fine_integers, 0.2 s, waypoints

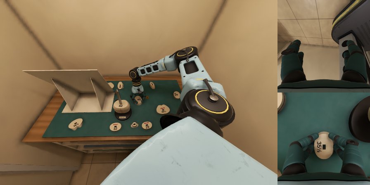R 391 -350 886, -30 17 -94, 50 87 0, 23, tips 19 -20 129, 19 19 129, -19 34 131, -19 -34 131. L -79 289 505, -42 -12 -90, 62 -76 -19, 112, tips 19 66 131, 19 -66 131, -19 -66 131, -19 66 131. Base. Head -46 50. Camera 105 -55 1479, 44 -46 -77, -72 -70 0
39114,-34968,88577,-7187,-27021,-1287,2290,1854,-1988,12931,1857,1922,12924,-1857,3380,13098,-1857,-3404,13120,-7867,28871,50498,-28294,-10785,6942,11170,1857,6608,13105,1857,-6614,13101,-1857,-6614,13101,-1857,6610,13103,0,0,0,-7974,8800

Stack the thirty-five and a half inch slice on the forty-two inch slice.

40070,-35260,88516,-9303,-26423,-1668,2278,1854,-1994,12928,1857,1903,12915,-1857,2422,12960,-1857,-2462,12953,-7844,28877,50504,-28300,-10785,6927,11170,1857,6608,13105,1857,-6616,13100,-1857,-6615,13100,-1857,6610,13103,2,3,-1,-7972,8800
